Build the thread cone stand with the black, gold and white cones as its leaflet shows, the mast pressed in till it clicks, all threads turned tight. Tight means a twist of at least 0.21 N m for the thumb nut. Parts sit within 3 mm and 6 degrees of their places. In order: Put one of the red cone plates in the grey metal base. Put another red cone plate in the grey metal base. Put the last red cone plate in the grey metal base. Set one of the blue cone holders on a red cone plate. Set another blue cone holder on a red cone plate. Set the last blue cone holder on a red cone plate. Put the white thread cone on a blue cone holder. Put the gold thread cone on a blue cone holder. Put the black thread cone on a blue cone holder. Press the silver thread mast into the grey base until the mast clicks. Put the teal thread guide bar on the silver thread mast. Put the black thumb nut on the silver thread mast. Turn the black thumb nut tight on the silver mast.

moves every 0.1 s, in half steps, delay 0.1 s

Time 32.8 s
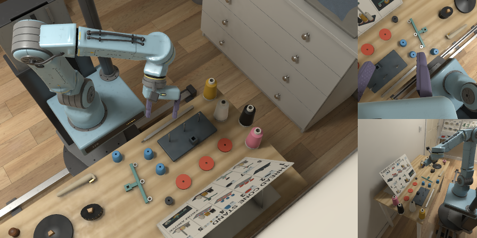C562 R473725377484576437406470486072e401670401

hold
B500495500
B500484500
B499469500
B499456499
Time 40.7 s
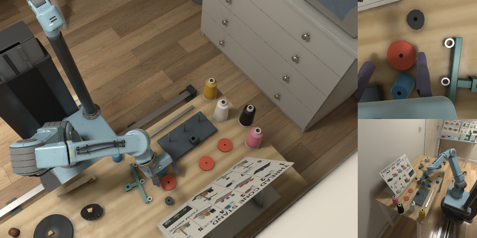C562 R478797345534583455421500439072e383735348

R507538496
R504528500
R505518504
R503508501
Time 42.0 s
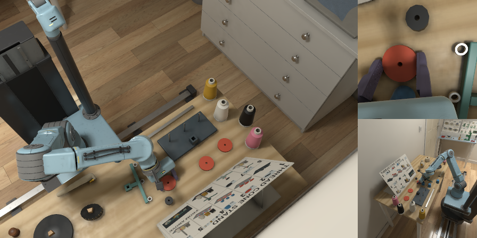C562 R480804344535583456421500439056e387738345

R504480495e496500498
R507460493e494492509
R510436505e496482524
R513422525e501476535
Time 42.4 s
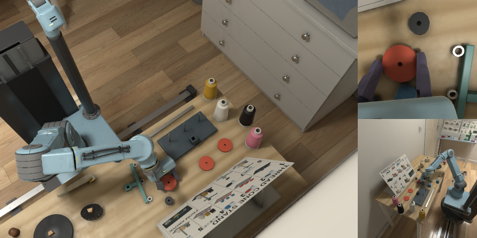C562 R481800344535583456421500438056e386738345

R509426556e504470547
R503440583e505468553
R497454599e509470556
R494468603e510474553
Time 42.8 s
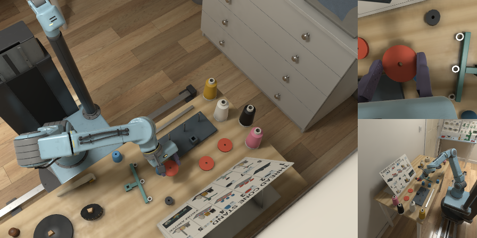C562 R482784355535583456421501438056e386731355

R493480601e513478551
R493488597e514482548
R495496579e515488538
R497500552e512494523
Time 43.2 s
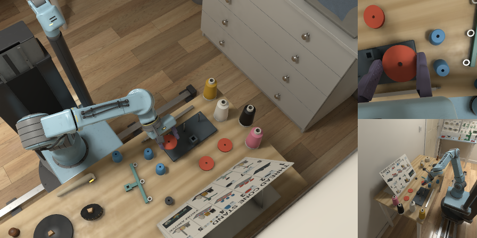C562 R481779377535583456421500438056e389726366

R500502526
hold
R500500500
hold
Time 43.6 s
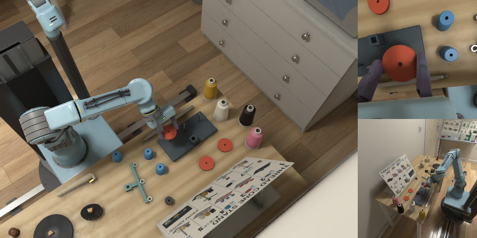C562 R480779384535583456421500439056e391726370

hold
hold
R502500499
R503500501
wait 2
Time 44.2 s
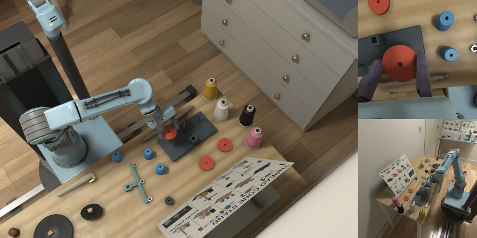C562 R480779384535583456421500438056e391726370

hold
R500512500
R499522503
R499522503
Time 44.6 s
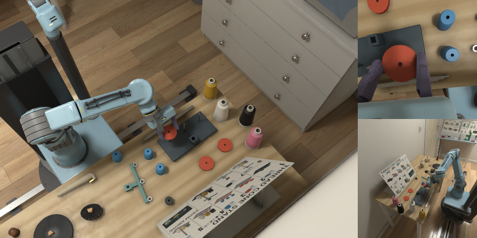C562 R481781385535583456421500439056e391726369

R500518500
R500518500
R500524500
R500536500
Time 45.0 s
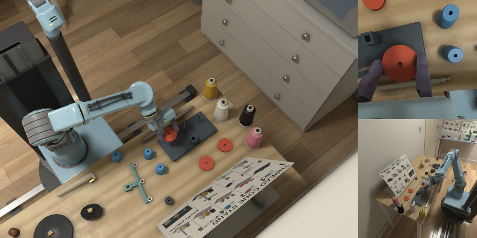C562 R480785385535583456421500439056e393726368

R500548500
R500552500e522514482
R500548500e523516481
R499538498
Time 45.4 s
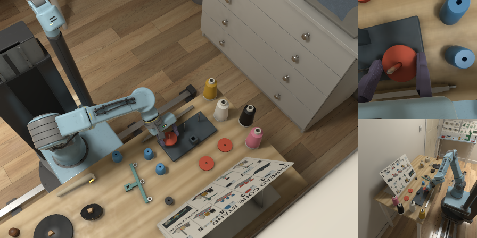C562 R481796385535583456421500439056e396728366

R499524498500500500510
R500512500500500500508
hold
hold
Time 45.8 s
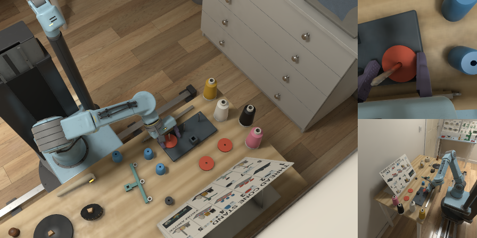C562 R480800385535583456421500438064e399730364

hold
hold
R495484496
R493464488
R498448475496500498500
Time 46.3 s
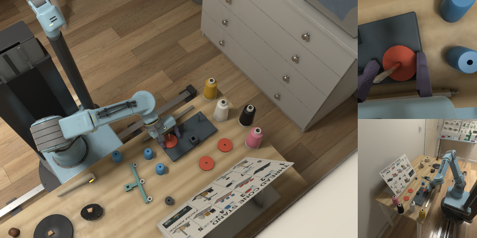C562 R480798384535583456421500438064e398730364

R513444461495500496508e475492502
R542456454495500496500e508504495
R571478455495500496500e544518491
R587496462493500497500e566528489
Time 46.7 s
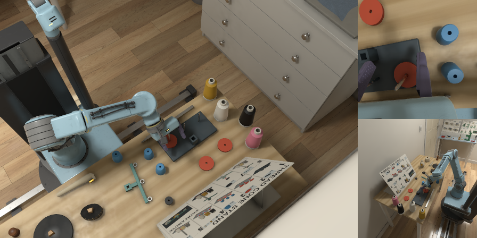C562 R486788376537580453421500438072e394728365

R589508465493500497500e575534488
R585520470494500494500e572536490
R577526472494500494500e567538490
R558526480
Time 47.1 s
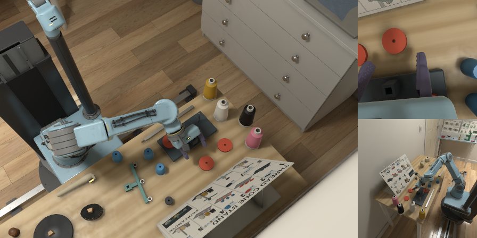C562 R505790368539577450421500439072e409735362

R538522485496500498500
R519512493
hold
hold
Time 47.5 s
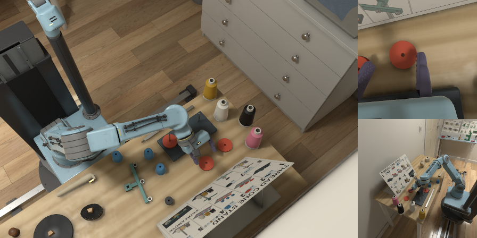C562 R512794366539576448421500439072e417740361

hold
hold
R507516493
R515532486500498500500
R513542487
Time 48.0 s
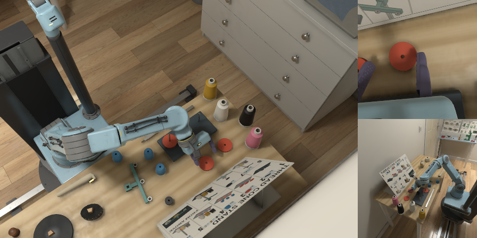C562 R513796365540576448421500439072e418741361

R508542495
R507532500
R506520501e510514489
Re505510492
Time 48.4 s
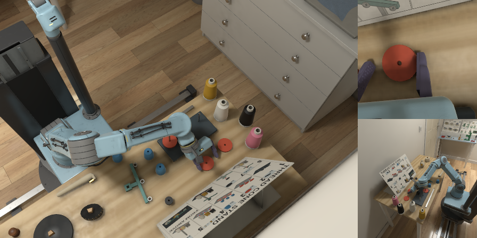C562 R515804364540576449421500438072e421745359

R500502500
hold
R500500500502500499460
R500500500502500499460
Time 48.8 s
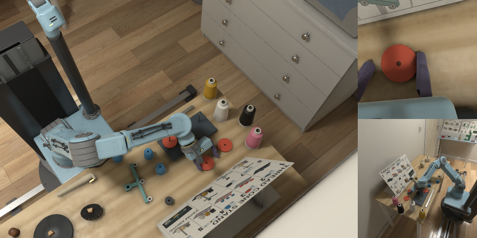C562 R515804364540576449421500438072e422746358

R500502500500500500460
R500500500500500500460
R500500500500500500490
R500500500500500500490
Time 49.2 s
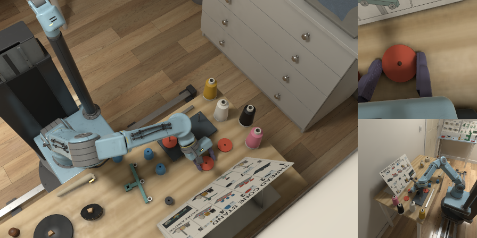C562 R515804364541576449421501438057e422746358

R500498500500500500490
R498482501
R496460505500502500500
R489438516500504500500
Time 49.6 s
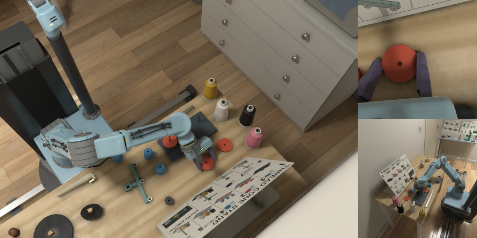C562 R515802364540576449421500438056e421745358

R480428532500504500500
R468428551500506500500e474462538
R460438563500508500500e474464540
R453450572498506501500e472464546
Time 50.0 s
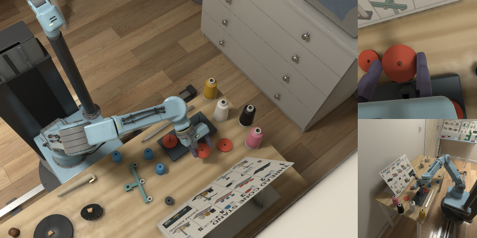C562 R510787372539576448419501442056e416738365

R451462576498506501500e473468548
R450474579500506500500e476472544
R453484575501506502500e481476541
R462494560501504502500e487484532
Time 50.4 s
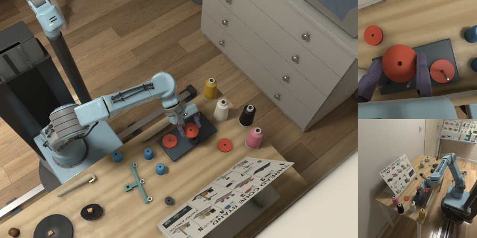C562 R499779389536576445417500445056e410731375

R474502540500504500500e491490520
R487504520
R497500507
hold
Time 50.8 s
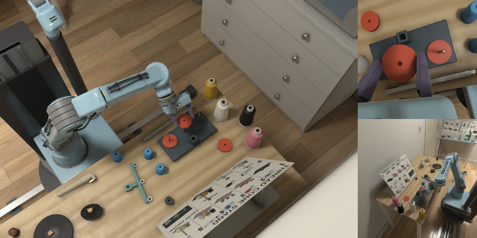C562 R494779397535576445415500447056e409728380

hold
R502510499
R502520499
R502520499
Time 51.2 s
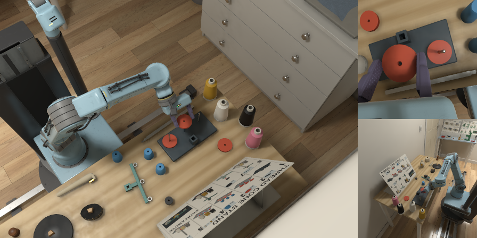C562 R494780396535576445415500447056e409728380

R501516502
R501514502
R500516500
R500524500
